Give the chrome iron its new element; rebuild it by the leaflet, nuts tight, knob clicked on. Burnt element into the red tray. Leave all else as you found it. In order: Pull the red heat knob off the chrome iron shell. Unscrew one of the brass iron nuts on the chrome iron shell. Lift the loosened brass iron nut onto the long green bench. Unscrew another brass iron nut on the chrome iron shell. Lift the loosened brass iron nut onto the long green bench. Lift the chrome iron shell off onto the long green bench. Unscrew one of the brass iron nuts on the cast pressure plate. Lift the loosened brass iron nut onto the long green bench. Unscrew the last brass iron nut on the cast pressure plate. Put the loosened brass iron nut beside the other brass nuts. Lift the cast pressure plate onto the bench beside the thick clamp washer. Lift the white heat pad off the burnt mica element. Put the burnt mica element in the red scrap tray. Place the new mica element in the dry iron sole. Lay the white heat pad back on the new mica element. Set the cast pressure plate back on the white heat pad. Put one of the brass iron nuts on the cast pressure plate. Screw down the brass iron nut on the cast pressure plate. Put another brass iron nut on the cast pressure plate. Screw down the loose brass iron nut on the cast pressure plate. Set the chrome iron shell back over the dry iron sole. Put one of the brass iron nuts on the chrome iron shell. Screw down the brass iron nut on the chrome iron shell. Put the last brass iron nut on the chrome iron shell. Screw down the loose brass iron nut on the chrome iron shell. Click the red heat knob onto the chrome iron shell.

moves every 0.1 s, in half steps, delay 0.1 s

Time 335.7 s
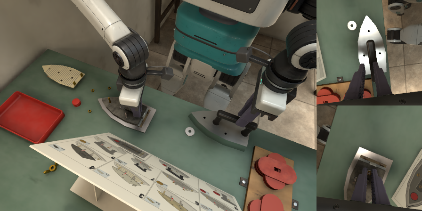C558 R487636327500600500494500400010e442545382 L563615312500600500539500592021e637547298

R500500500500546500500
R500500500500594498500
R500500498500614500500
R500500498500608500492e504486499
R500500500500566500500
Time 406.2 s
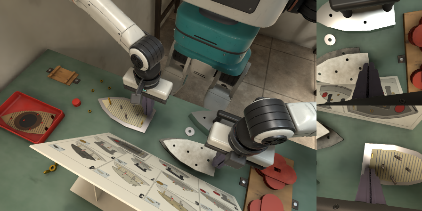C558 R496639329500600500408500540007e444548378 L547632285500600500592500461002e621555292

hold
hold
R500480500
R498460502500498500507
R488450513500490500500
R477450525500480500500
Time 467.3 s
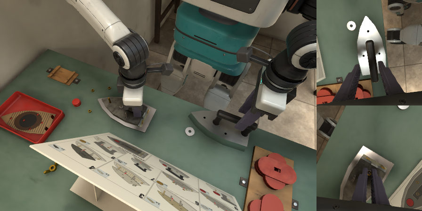C558 R487637328500600500494500400009e440549383 L563616312500600500539500592046e637548298

hold
hold
hold
R500500500500532500500e503492497
R500500500500560500500
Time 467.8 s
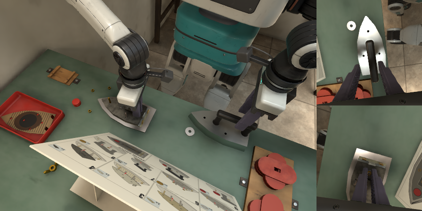C558 R487637328500600500475500403009e440549383 L563616312500600500539500592046e637548298

R500500500500544500500
hold
hold
hold
R500500500500532500500
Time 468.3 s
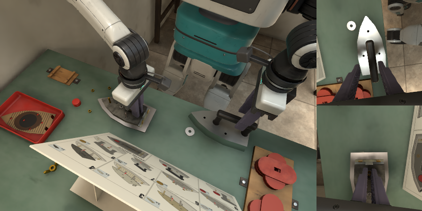C558 R487637328500600500448500415009e441548382 L563616312500600500539500592046e637548298

R500500500500560500500
R500500500500544500500
hold
R500500500500502500500
hold
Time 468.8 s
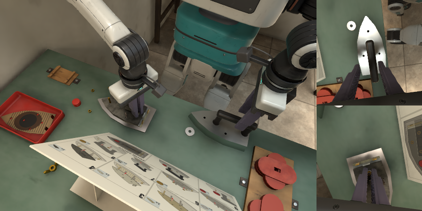C558 R487637328500600500425500434009e441548382 L563616312500600500539500592046e637548298

R500500500500500500510
R500500500500500500506
hold
hold
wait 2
R500500500500492500500
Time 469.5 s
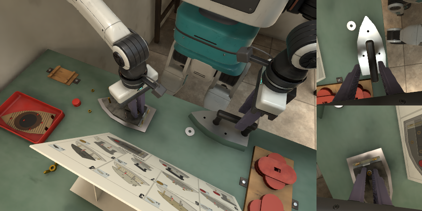C558 R487637328500600500425500434015e441548382 L563616312500600500539500592046e637548298

R500500500500450500500
R500500500500408500500e500500500
R500500502500390500500
R502498502500394500500
R500500500500434500500
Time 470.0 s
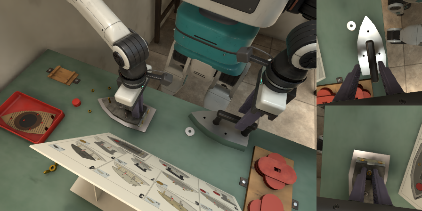C558 R487637328500600500474500404015e440548383 L563616312500600500539500592046e637548298

R500500500500476500485
R500500500
hold
hold
hold
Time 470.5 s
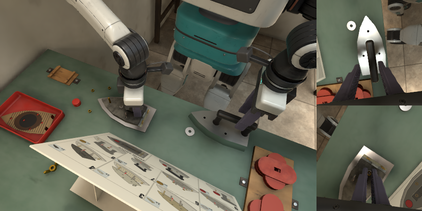C558 R487637328500600500503500400009e440549383 L563616312500600500539500592046e637548298

hold
R500500500500532500500
R500500500500558500500
R500500500500542500500
R500500500500516500500
hold
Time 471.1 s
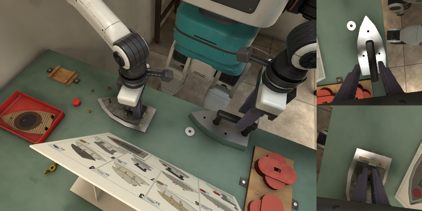C558 R487637328500600500475500403009e440549383 L563616312500600500539500592046e637548298

hold
R500500500500532500500e503492497
R500500500500558500500
R500500500500542500500
R500500500500516500500
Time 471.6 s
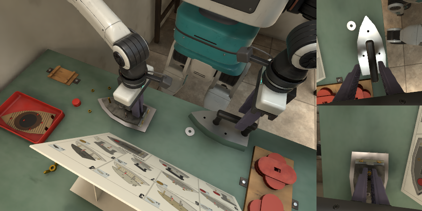C558 R487637328500600500450500413009e441548382 L563616312500600500539500592046e637548298

hold
hold
R500500500500532500500
R500500500500560500500
R500500500500544500500
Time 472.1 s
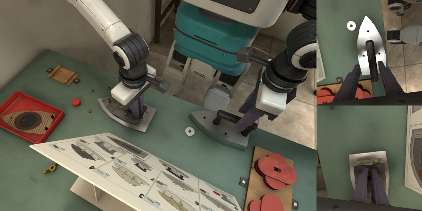C558 R487637327500600500434500425009e441548382 L563616312500600500539500592046e637548298

hold
hold
R500500500500500500510
R500500500500500500506
hold
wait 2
